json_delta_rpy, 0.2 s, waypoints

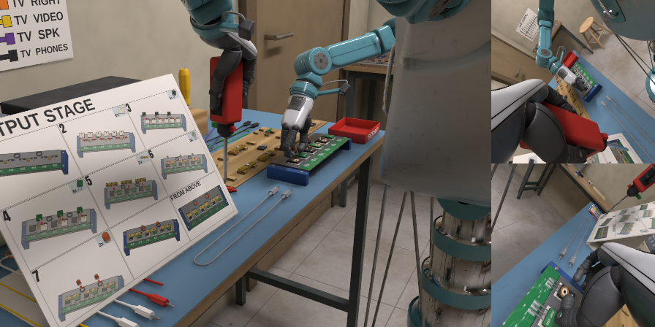R 383 33 50, 0 2 -100, -16 99 2, 14, tips 18 26 106, 17 68 108, 7 44 74. L 327 303 247, 17 3 -99, -18 98 0, 35, tips 3 -15 123, 19 -62 125, 5 -66 126. Base. Camera -214 893 453, 61 -70 -37, -76 -65 -1

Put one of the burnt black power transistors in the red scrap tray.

{"right": {"position": {"x": 0.8, "y": 0.7, "z": -9.0}, "rotation": {"roll": 0.0, "pitch": 0.0, "yaw": -0.5}, "index": {"index_x": 0.0, "index_y": -0.3, "index_z": -0.7}, "middle": {"middle_x": 0.0, "middle_y": 0.0, "middle_z": 0.1}}, "left": {"position": {"x": -0.5, "y": -0.4, "z": 1.1}, "rotation": {"roll": 0.1, "pitch": 0.0, "yaw": 0.0}, "grip": 0.20, "thumb": {"thumb_x": 10.2, "thumb_y": -42.6, "thumb_z": -12.5}, "index": {"index_x": 1.0, "index_y": 25.6, "index_z": -12.0}, "middle": {"middle_x": 0.1, "middle_y": 15.4, "middle_z": -6.4}}, "base": {"forward": -0.1, "left": 0.0, "turn_left": 0.0}}
